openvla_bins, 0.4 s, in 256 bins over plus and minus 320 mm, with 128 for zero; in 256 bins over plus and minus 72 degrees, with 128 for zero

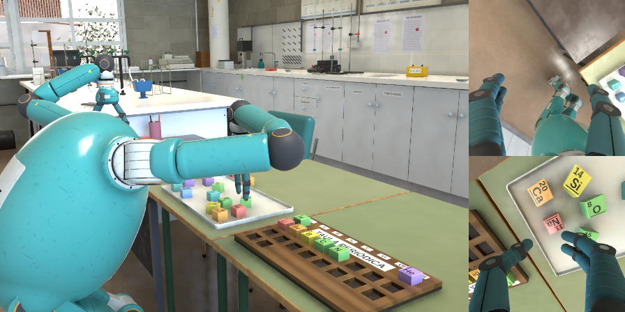R 28 105 1327, 4 97 23, -14 -22 97, 44, tips 0 -31 146, 12 30 146, -12 30 146. L -474 -112 1713, 1 97 23, 97 5 -24, 126, tips 0 75 145, 12 -74 147, -12 -74 147. Base. Camera 1251, -2 -97 -23

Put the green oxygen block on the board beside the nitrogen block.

109 127 156 127 99 121 89 128 128 128 128 128 128 128 128 128 128 128 128 128 128 128 255 128 128 128 128 128 128 128 128 128 128 128 128
